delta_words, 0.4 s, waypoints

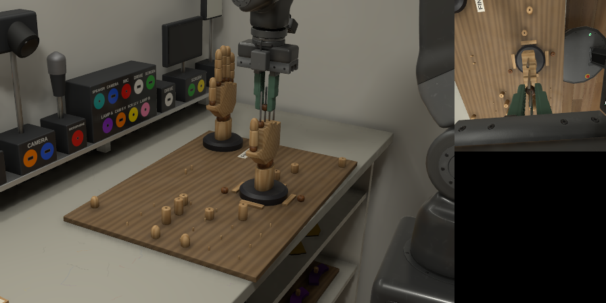R 86 365 1163, 0 100 0, 88 0 -47, 15. Base. Camera 585, 1 38 93, 100 -3 0

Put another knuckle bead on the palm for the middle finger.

R right 1 down 25 tipaway 0 close 15 B500500500
